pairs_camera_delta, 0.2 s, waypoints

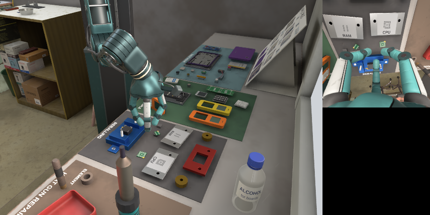R -40 46 718, 0 90 44, -84 23 -48, 27, tips 0 -22 152, 19 11 152, -19 11 152. Base. Camera 518, 0 -85 -53

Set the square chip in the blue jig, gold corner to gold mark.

position x=-1 y=+6 z=-2 rotation rx=+0.6 ry=-0.2 rz=-0.1 grip=+1 thumb thumb_x=+0 thumb_y=+0 thumb_z=+0 index index_x=+1 index_y=+0 index_z=+0 middle middle_x=-1 middle_y=+0 middle_z=+0
